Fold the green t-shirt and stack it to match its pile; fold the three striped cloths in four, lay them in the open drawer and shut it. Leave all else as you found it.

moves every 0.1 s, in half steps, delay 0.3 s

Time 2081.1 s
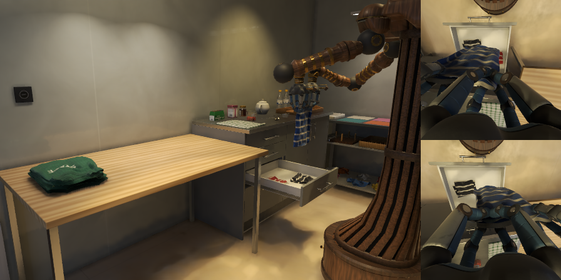C514 R674565774487598487401487500004t500487675i509497673m497511674r487502674e775524820 L651565751509599509502509400000t500505680i511498681m497486682r486492680e598505650

hold
hold
hold
hold
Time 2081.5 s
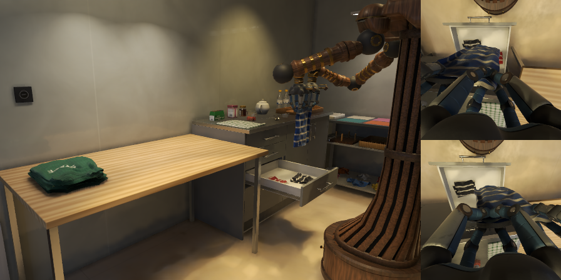C514 R673565773488598488401488500004t500487675i509497673m497511674r487502674e775524820 L650565750509599510502510400000t500505680i511498681m497486682r486492680e598505650

hold
hold
hold
hold
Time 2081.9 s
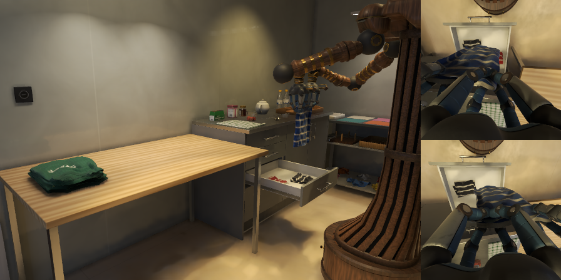C514 R673565773488598487401488500004t500487675i509497673m497511674r487502674e775524820 L650565750509599510502509400000t500505680i511498681m497486682r486492680e598505650

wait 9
R501504498 L501504498
R501512498e497514500 L501512498e500514503
R501522498e497524500 L501522498e500526503
R503530500e497532500 L501530498e500534503
R503536500e498538499 L501538498e500538503
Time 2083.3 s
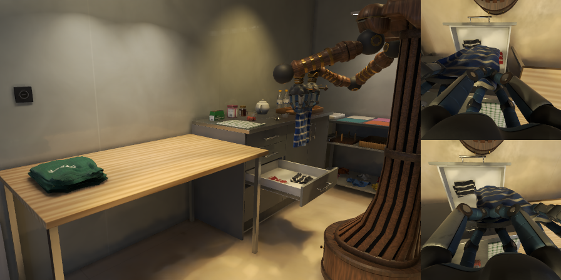C514 R673566773488598487401488500004t500487675i509497673m497511674r487502674e775524820 L650566750509599510502509400000t500505680i511498681m497486682r486492680e598505650

R501544498e500544497 L501546498e502544501
R501546498e500542497 L501546498e502544501
R504542498e500540500 L501540498e500540503
R503540500e500540500 L501538498e500540503
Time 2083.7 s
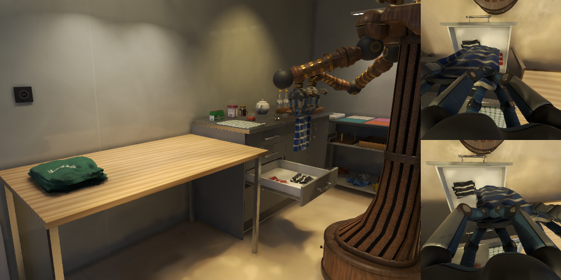C514 R673574773488598487401488500004t500487675i509497673m497511674r487502674e775532820 L650574750509599510502509400000t500505680i511498681m497486682r486492680e598512650

R501536498e497538500 L501536498e500540503
R501536498e497538500 L501538498e500540503
R501538498e497540500 L501538498e500540503
R501538498e497540500 L501538498e500540503
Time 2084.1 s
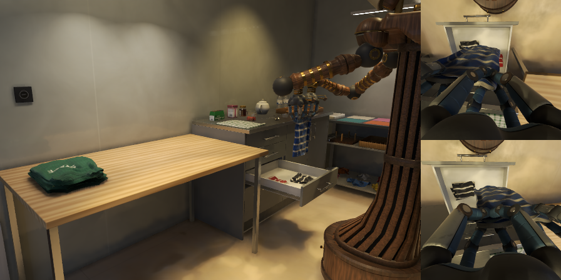C514 R673583773488598487401488500004t500487675i509497673m497511674r487502674e775541820 L650583750509599510502510400000t500505680i511498681m497486682r486492680e598522650

R503538500e497540500 L501538498e500540503
R503540500e498542499 L501540498e500542503
R501538498e497540500 L504538498e500540503
R501538498e497540500 L501538498e500540503
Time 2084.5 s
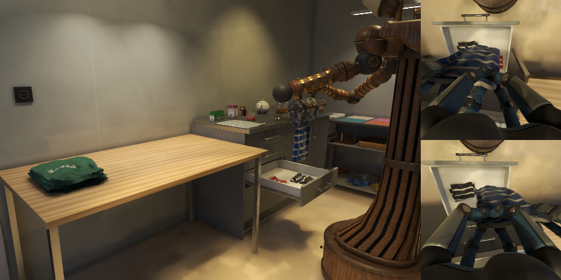C514 R673593773488598487401488500004t500487675i509497673m497511674r487502674e775550820 L650593750509599510502509400000t500505680i511498681m497486682r486492680e598531650

R501536498e497540500 L501538498e500540503
R503538500e497540500 L501538498e500540503
R503538500e497540500 L501538498e500540503
R501540498e498542499 L501542498e500544503
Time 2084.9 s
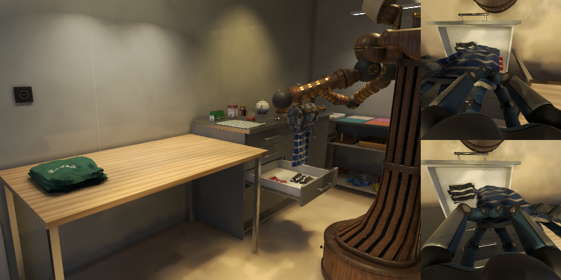C514 R673602773488598487401488500004t500487675i509497673m497511674r487502674e775559820 L650602750509599510502509400000t500505680i511498681m497486682r486492680e598540650

R501538498e497540500 L501540498e500542503
R501538498e497540500 L501538498e500542503
R501540498e498540499 L501538498e500542503
R503540500e500540500 L503540500e500540503
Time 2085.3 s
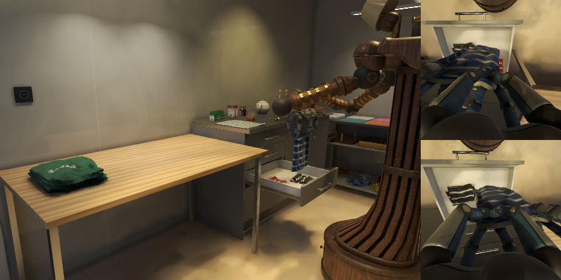C514 R673612773488598487401488500004t500487675i509497673m497511674r487502674e775568820 L650612750509599510502509400000t500505680i511498681m497486682r486492680e598549650

R503536500e500540500 L501538498e500540503
R501534498e497538500 L501534498e500538503
R501528498e496534502 L501528498e498534503
R501520498e495526504 L501520498e498526503
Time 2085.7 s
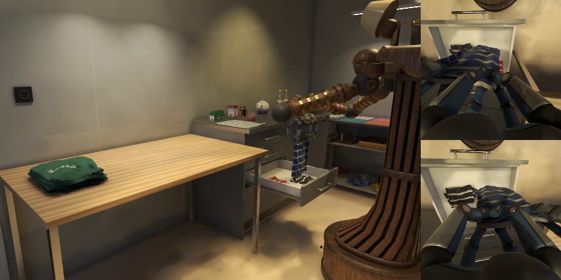C514 R673621773488598487401488500004t500487675i509497673m497511674r487502674e775577820 L651621750509599510502510400000t500505680i511498681m497486682r486492680e598558650

R501510498e496514502 L501510498e499516504
hold
hold
R503500500
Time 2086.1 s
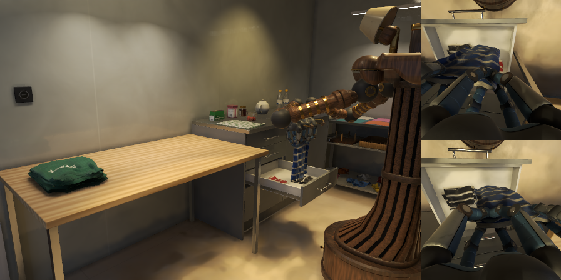C514 R673626773488598487401488500004t500487675i509497673m497511674r487502674e775585820 L650626750509599510502510400000t500505680i511498681m497486682r486492680e598565650

hold
R501500498 L502502497
R507504490498500499500 L509504491497500500500
R513510482 L513508485
R514512480497500500500 L516510482496500499500
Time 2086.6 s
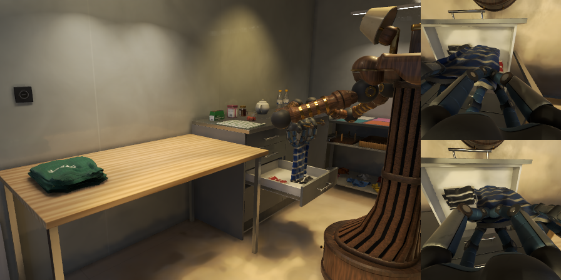C514 R673626773488598488401488500004t500487675i509497673m497511674r487502674e775585820 L650626750509599510502510400000t500505680i511498681m497486682r486492680e598566650

R514510480496500499500 L515510479494500501500
R514512480 L515510479494500501500
R514512480497500498500 L516510482494500501500
R514512480 L516510482494500501500
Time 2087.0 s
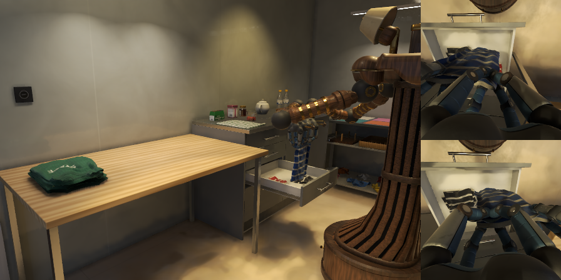C514 R675628770488598486401488500004t500487675i509497673m497511674r487502674e776587819 L653628747509599507502507400000t500505680i511498681m497486682r486492680e598567650

R516510482496500499500 L516510482496500499500
R515510479 L514510480496500499500
R515512479497498498500 L514510480494500501500
R514512480497498498500 L516512482494500501500e499500502
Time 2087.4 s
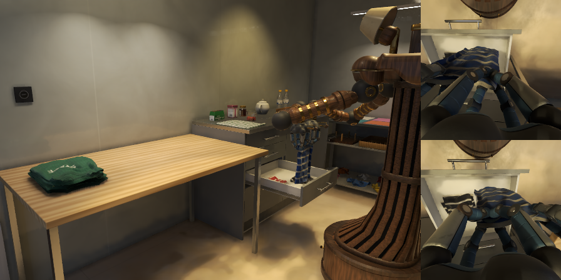C514 R678631766489598484401489500004t500487675i509497673m497511674r487502674e777590817 L656631743509600503502503400000t500505680i511498681m497486682r486492680e599568650

R513512482 L516512482496500499500
R513514485497500498500 L514512483494500498500
R515516486495500497500 L513514485495500497500
R514516488495500497500 L513518489496500495500
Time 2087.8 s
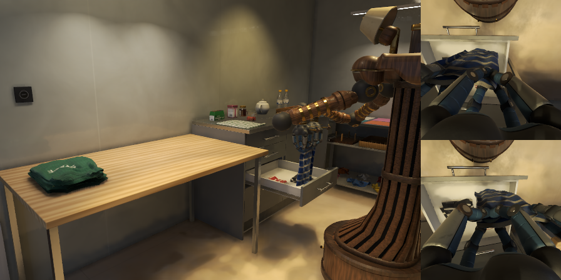C514 R681634762490598481400490500004t500487675i509497673m497511674r487502674e780593815 L658633739509600501502500400000t500505680i511498681m497486682r486492680e599569650

R511516488496500495500 L513518489496500495500
R511516488496500495500 L511516488495500497500
R513516489495500497500 L511514488495500497500
R509508494 L509510491
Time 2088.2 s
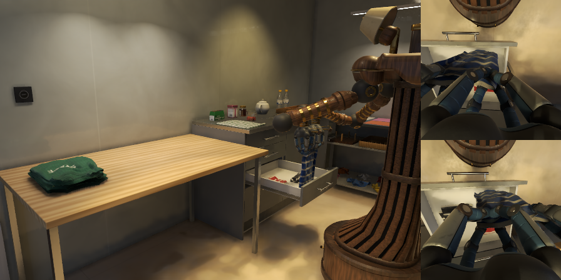C514 R684637759492597479400492500004t500487675i509497673m497511674r487502674e782596813 L661636736511599497502497400000t500505680i511498681m497486682r486492680e600572649

R504502498
hold
hold
hold
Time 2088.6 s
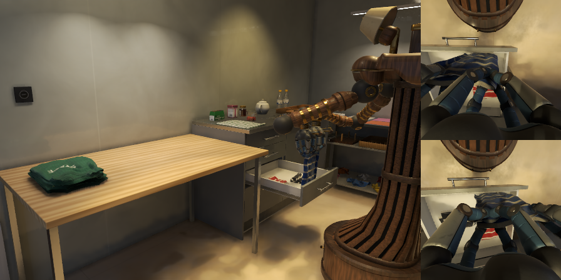C514 R686641757495597475400495501004t500487675i509497673m497511674r487502674e783598812 L664640734514599494502494400000t500505680i511498681m497486682r486492680e601574649

hold
hold
L500498497
hold
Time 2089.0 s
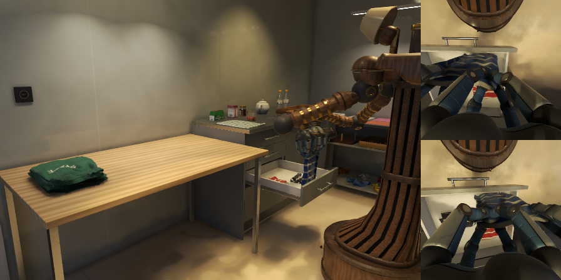C514 R686641756495597475400495500004t500487675i509497673m497511674r487502674e783598812 L664640734514599494502494400000t500505680i511498681m497486682r486492680e601574649

R501498498
L500500500
hold
hold
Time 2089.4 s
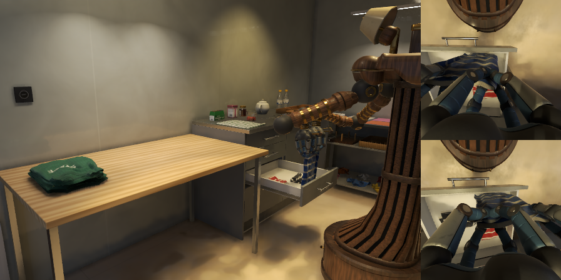C514 R686641756495597475400495500004t500487675i509497673m497511674r487502674e783598812 L664640733514599494502494400000t500505680i511498681m497486682r486492680e601574648

hold
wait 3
R493508507498500499500 L494508505
R487516515 L486516512498500499500
R484520516500500497500e489494505 L484520516497500498500
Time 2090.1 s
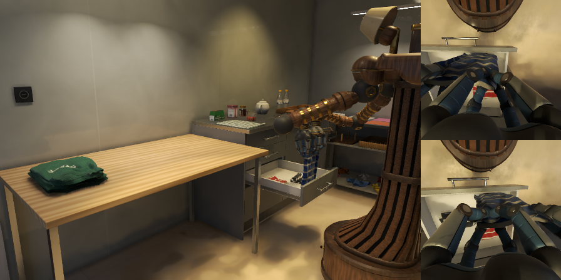C514 R686641756495597475400495500004t500487675i509497673m497511674r487502674e783598812 L664640734514599494502494400000t500505680i511498681m497486682r486492680e601574649

R484520516500500497500 L484520516
R484518516498500499500 L484520516498500499500
R484518516498500499500 L484518516
R484518516500500500500 L484518516
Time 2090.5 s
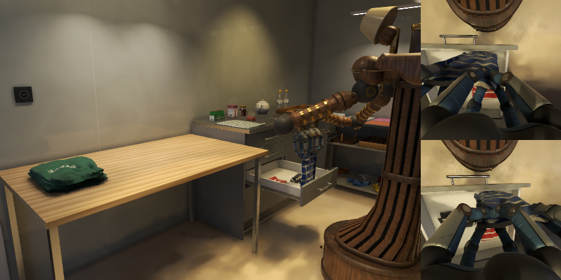C514 R683645760497597475400497500004t500487675i509497673m497511674r487502674e782598812 L661644736515599492501492400000t500505680i511498681m497486682r486492680e601575650

R484518516502500504500 L484520516503500502500
R484518516504500505500 L484520516505500503500
R486520517505500506500 L484518516505500503500e499498504
R487520515 L485518514505500506500
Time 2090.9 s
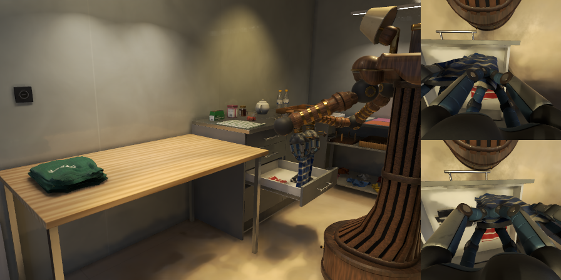C514 R679649763497596474400497500004t500487675i509497673m497511674r487502674e779598812 L657648740516598492501492400000t500505680i511498681m497486682r486492680e602576651

R485518514504502505500 L484520516505500506500
R484518516507502505500 L484520516505500503500
R484518516505500503500 L485518514504500505500
R485522514504500505500 L486522512505500506500
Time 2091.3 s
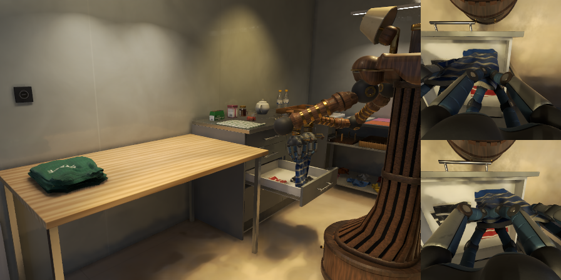C514 R675654767494597476400494500004t500487675i509497673m497511674r487502674e779598811 L653653744512599495501495400000t500505680i511498681m497486682r486492680e602576652

R489524512505500506500 L489524512505500506500
R490524510507500507500 L490524510505500506500
R490524510507500507500e501502498 L490526510505500506500
R489526512505500506500 L487526511507500505500
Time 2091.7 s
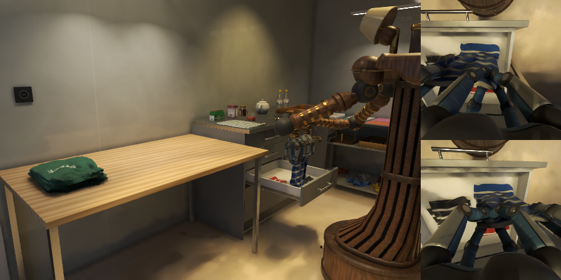C514 R671659771491597480400491500004t500487675i509497673m497511674r487502674e778599811 L649658748509600499501499400000t500505680i511498681m497486682r486492680e603577653

R489526512505500506500 L487524511507500505500
R487524511505500506500 L487526511507500507500
R490522510505500506500 L490524510505500506500
R495514507 L495514507
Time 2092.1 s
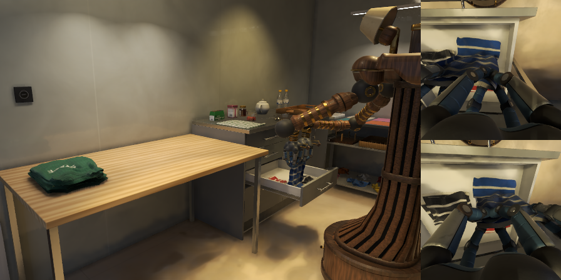C514 R669665774486598484401486500004t500488675i509497673m497511674r487502674e779600810 L646664750505600503501503400000t500505680i511498681m497486682r486492680e604580653

L499502502502500501500
L501498498
hold
R501498498
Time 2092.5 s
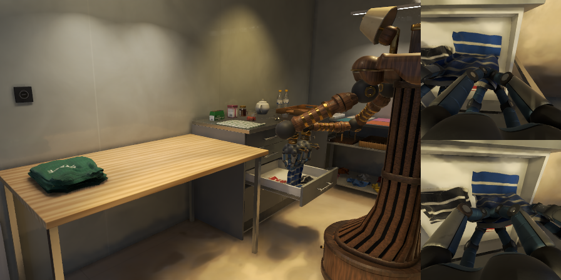C514 R667670776483598487401483499004t500488675i509497673m497511674r487502674e780602809 L644669753502600505501505400000t500505680i511498681m497486682r486492680e605582653

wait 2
R499504502502500501500 L496504502502500501500
R494510505505500503500 L493512507504500505500e500498507
R491514509504500505500 L489516509504500505500
R491516509504500505500 L487518511504500505500
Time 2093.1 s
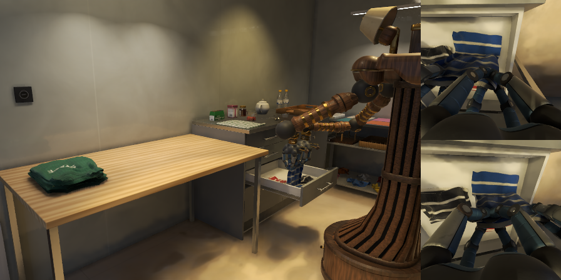C514 R666670776483598487402483499004t500488675i509497673m497511674r487502674e780602809 L644669753501600506501506400000t500505680i511498681m497486682r486492680e605582653

R491516509504500505500 L487518511504500505500
R491516509504500505500 L487518511504500505500
R491516509504502505500 L487518511504498505500
R490516507504500505500 L487518511504498505500
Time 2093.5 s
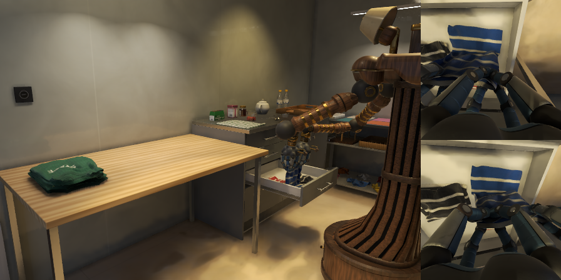C514 R664673778480597490402480498004t500488675i509497673m497511674r487502674e780603808 L641673755498600509501509400000t500505680i511499681m497486682r486492680e606582654

R491516509504500505500 L489516509504500505500
R491516509504500505500 L487518511505500506500
R491516509505500506500 L487518511505500506500
R491516509505500506500 L489518509504500505500
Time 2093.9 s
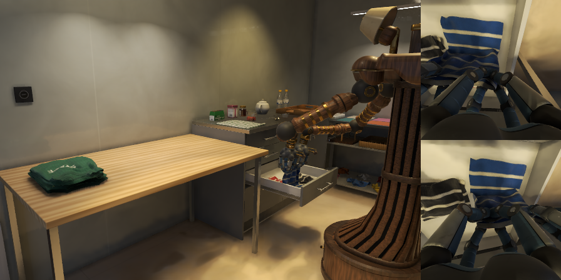C514 R661677780476597493403476498004t500488675i509497673m497511674r487502674e780604807 L638677758494599511501511401000t500505680i511499681m497486682r486492680e607584655

R497516505504500505500 L494518505504500505500
R502518497505500506500e509506494 L500518500505500506500
R507518493507500507500 L503518495507500507500
R509518491507500507500 L506518492507500507500
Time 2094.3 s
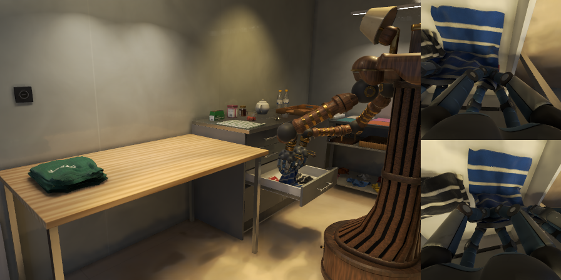C514 R659681782473596496404472497004t500488675i509497673m497511674r487502674e780606805 L635681760490599514500514401000t500505680i511499681m497486682r486492680e608586655

R510518493505500506500 L507520493507500507500e506510492
R507518493505500506500 L506518495507500507500
R510516490505500506500 L509516491504500505500
R517514483 L513514485
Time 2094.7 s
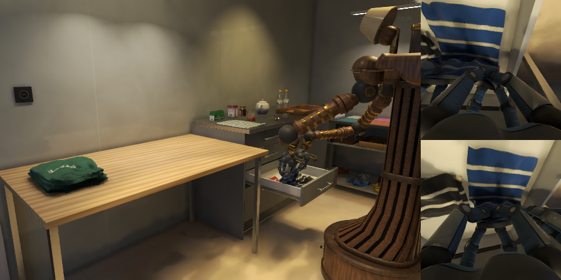C514 R660685781468595499405468496004t500488675i509497673m497511674r487502674e784608803 L636685760486597518499518402000t500505680i511499681m497487682r486492680e610589653

R518512481499500502500 L517512480499498502500
R518512481 L518512481
R518512481 L517514483499500502500
R518512481 L516514482498500503500
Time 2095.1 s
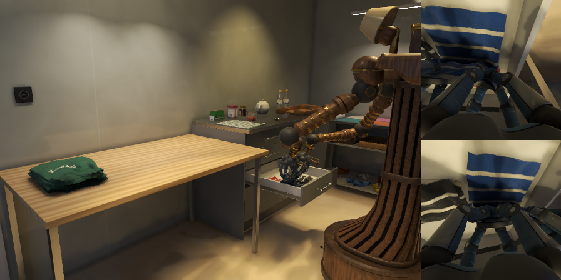C514 R663690778465593502407465495004t500488675i509497673m497511674r487502674e788610800 L638690758483596521499521402000t500505681i511499681m497487682r486492680e611591651

R518512481499500502500 L516512482
R519512479 L518512481
R519512484 L517514483497498500500
R515514486497500498500 L513516485496498499500
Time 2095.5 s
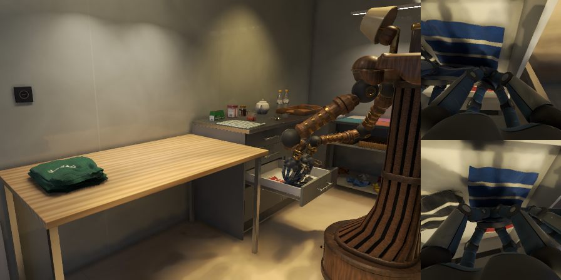C514 R667693774464593502407464495004t500488675i509497673m497511674r487502674e791612798 L642693754481596520499520402000t500505681i511499681m497487682r486492680e613593650

R514516488495500497500 L512516486497500498500
R514516488498500496500 L512514486497500498500e500502503
R514514488498500496500 L512514486497500498500
R514514488497500498500 L512516486496500495500
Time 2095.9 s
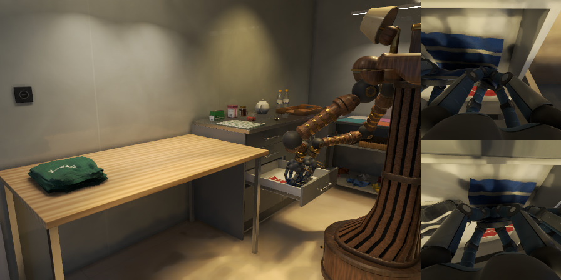C514 R670696771464593501407464495004t500488675i509497673m497511674r487502674e794613796 L645696751481596518500519402000t500505681i511499681m497487682r486492680e614596649

R514514488497500498500 L512516486
R514514488495500497500 L512514486497500498500
R514516488496500495500 L512516486495500497500
R513518489495500494500 L511520491495500494500
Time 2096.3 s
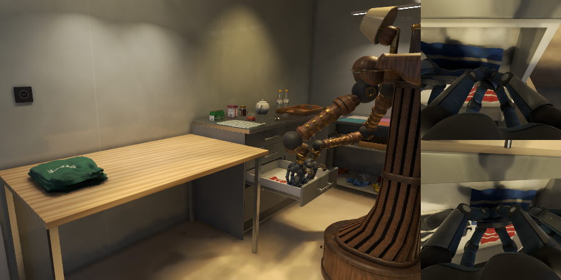C514 R673700768467594498406467496004t500488675i509497673m497511674r487502674e795614795 L647700748484597516500516401000t500505680i511499681m497487682r486492680e615597649

R507514493 L506516495496500495500
hold
hold
Lt500465474i452501458m503551456r548506459
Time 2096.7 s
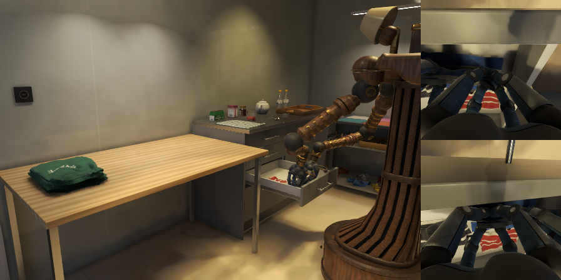C514 R676704765471595495404470498004t500488675i509497673m497511674r487502674e795615794 L650704745488598513500513401000t500505680i511499681m497487682r486492680e616598648

R500498503497498500500 L499498502t500468477i456501463m503547461r544507465
R499498504496498502500 L498500503t500482488i471501480m503532479r530507482
R497498505t500522484i469503475m503468474r533498474 L497500505t500503497i496501494m503507493r507507495
R497500505t500520486i472503478m503470477r530498477 L495498504t500503499i497501498m503505497r506504499
R498500503t500515490i479503485m503477484r523498484 L496498502t500508498i502501497m503500496r501505498
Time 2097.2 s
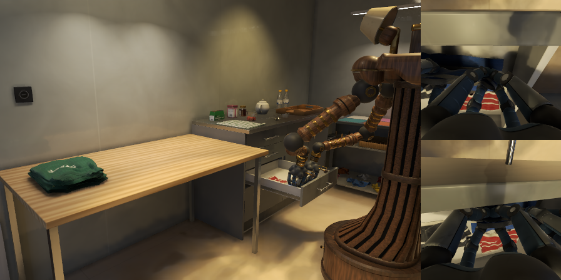C514 R676704765471595494404470497004t500488675i509497673m497511674r487502674e795615795 L650704745488598513500513401000t500505680i511499681m497486682r486492680e616599649

R499498502t500513492i481503488m503480487r520498487 L497498500t500503498i498500497m502503497r504505498
Rt500508495i488503492m503486491r514498491 Lt500509497i503499496m502497496r498506497
Rt500499500i501503500m503500499r502498499 L500500500t500513497i509498497m501491497r492504497
Rt500492503i511503505m503509504r492498504 Lt500513498i510498498m501489498r490503498
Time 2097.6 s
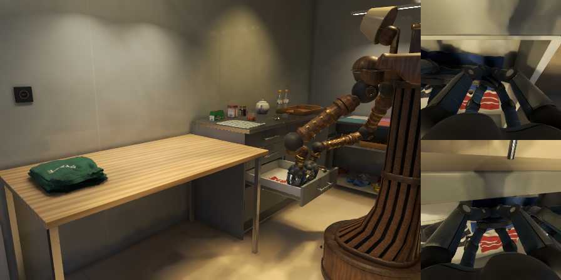C514 R675705767470595493405470497004t500487675i510497673m497511674r487502674e795615795 L649705746488598512500513401005t500511680i514501681m499486681r486497681e616598649

Rt500491504i512503506m503511505r491498505 Lt500505501i508499501m500492501r492500501
Rt500491503i512502505m502510504r490498504 Lt500498502i502500502m500497502r497498502
Rt500497502i505500502m500505502r496500502 Lm499500502
Ri501500500m500501500r499500500 Lt500497501
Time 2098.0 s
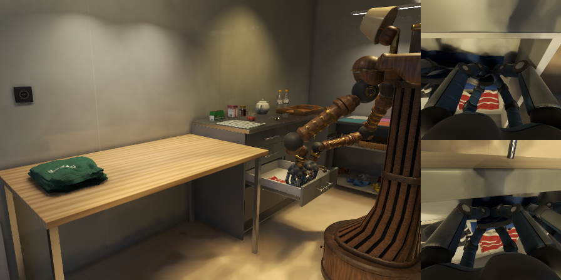C514 R674704767470595493405470497010t500485676i513498675m499514675r486501675e795615795 L649705746488598512500513401024t500524676i520500676m501480676r481502677e616598650

Rt500501500 Li499500501
hold
Rt500498499i502500500m500502500r498500500 Lt500503500i502500500m500498500r497499500
L501496498t500503500
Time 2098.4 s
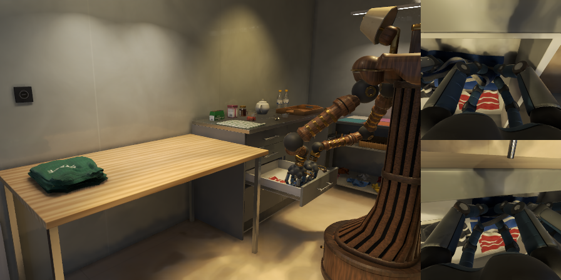C514 R674704767470595493405470497026t500477680i523500679m500523679r477500679e795615795 L649705746488598512500513401026t500523678i523500678m500477678r478501679e616598650

R500496500 Li503500500m500497500
Rt500497500i503500500m500503500r497500500 L500496500t500503500i503500500m500497500r497500500
R501494498r497500500 L501494498t500502500
R505492496 L505490496
R507488493 L507488493
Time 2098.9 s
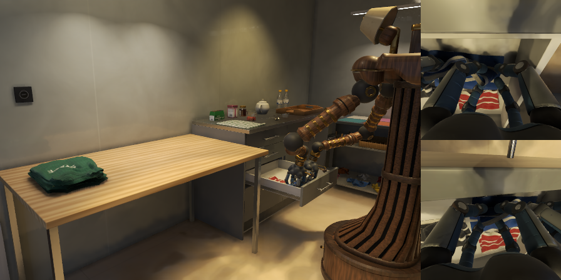C514 R674704767470595493405470497029t500476679i524500679m500524679r476500679e795615795 L649704746488598512500513401030t500525679i525500679m500475678r475500679e616598649

R510486490 L510486490
R511484488 L511484488
R514482488 L514484488
R514480488 L514482488e494492501
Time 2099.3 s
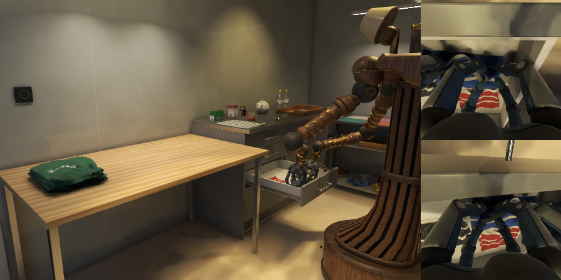C514 R675703766470595493405470497033t500473679i526500679m500526679r473500679e795614795 L650703746488598512501513401033t500527679i526500679m500474678r473500679e616598649

R513480489 L511480488
R510480490 L510478490
R507476493 L507476493
R506474495 L505474496
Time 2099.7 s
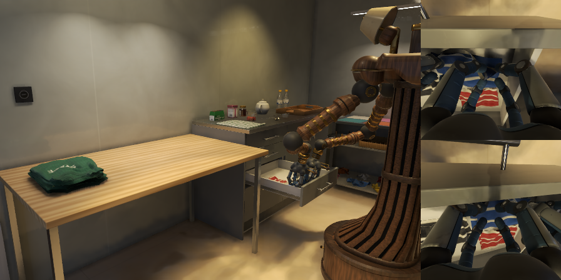C514 R678698763470595493405469497033t500473679i526500679m500526679r473500679e798614796 L653698743488598513500513401033t500527679i526500679m500473678r473500679e615597647

R502482497 L502482497
hold
hold
hold
